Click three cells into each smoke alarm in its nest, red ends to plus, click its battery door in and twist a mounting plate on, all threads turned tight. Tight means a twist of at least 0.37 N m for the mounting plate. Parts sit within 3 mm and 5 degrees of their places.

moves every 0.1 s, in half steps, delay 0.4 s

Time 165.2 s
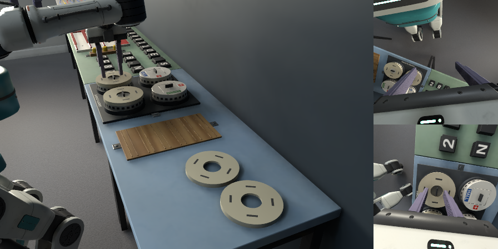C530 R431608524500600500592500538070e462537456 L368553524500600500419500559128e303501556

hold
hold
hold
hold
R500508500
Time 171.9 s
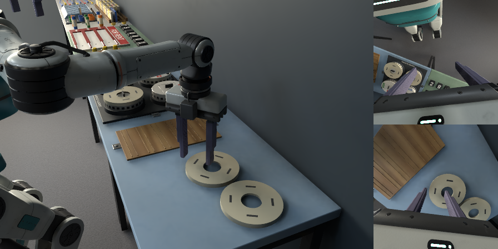C530 R503620409500600500588500453058e446545360 L368553524500600500419500559128e303501556

hold
R500500500500500500495
hold
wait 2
R500500500500500500495
hold
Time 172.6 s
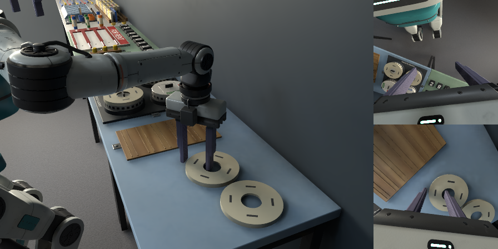C530 R503622409500600500588500453058e446545361 L368553524500600500419500559128e303501556

R500500500500500500495
hold
R500500500500500500495
hold
R501496503500500500495
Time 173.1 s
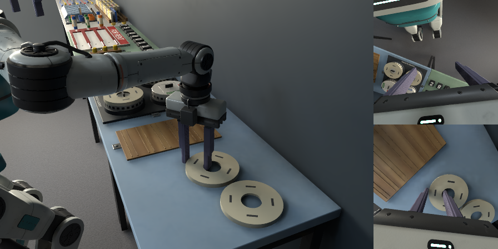C530 R503622409500600500588500453045e446545361 L368553524500600500419500559128e303501556

R498476511
R495458525500504500500
R487460557500512500500
R479474590499518502500
R474480606499520502500
R475480608500520500500
R474480606500520500500
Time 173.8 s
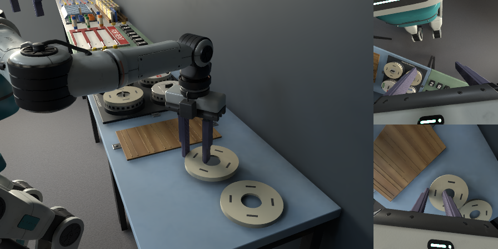C530 R502616413501600500587500451045e448544362 L368553523500600500419500559128e303501556

R474480606502520501500
R476482607503520499500
R476482607501520498500
R474480606500522500500e535484582
R474482606502522501500e530478586
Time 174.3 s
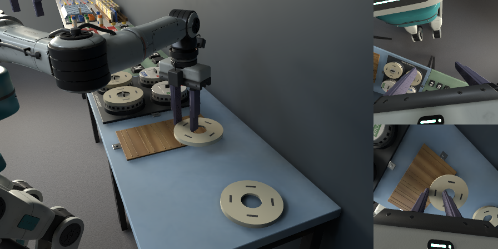C530 R495610442500600499576500435045e461542378 L368553524500600500419500559128e303501556

R476486607503520499500e526482590
R476490607501520498500
R476496607500520500500
R475500608500520500500
R475502608501520498500
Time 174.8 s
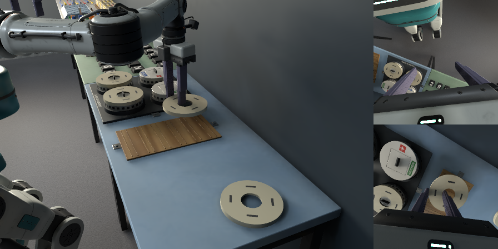C530 R488605471500600500562500421045e470538401 L368553524500600500419500559128e303502555

R475502604503520499500
R479500585503516499500
R485500563501512498500
R494500534
R498500511502502501500
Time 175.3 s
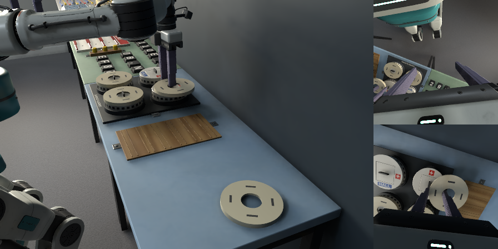C530 R481605501500600499545499411045e471536430 L368553524500600500419500559128e303501555

hold
hold
R498522499e500500500 Le501492503
R498542499498498499500
R501536498
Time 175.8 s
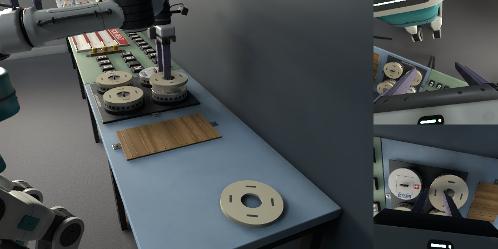C530 R478605513500600500538500408045e469536438 L368553524500600500419500559128e303502555

R503520499500500500510
R500506500500500500506
hold
hold
R500498500
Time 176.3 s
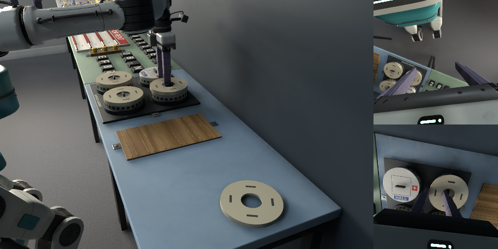C530 R478611513500600500539500408045e470538438 L369553524500600500419500559128e303501556

R501484498
R502470497
R509476477
R517490459500500500540
R519502456502500501540
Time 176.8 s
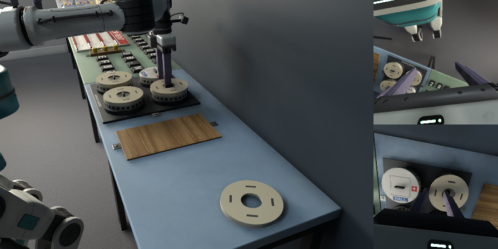C530 R478611512500600499539499408051e470537438 L368553524500600500419500559128e303501556

R514508464500500500540
R508508479500500500540
R502504492500500500530
hold
hold
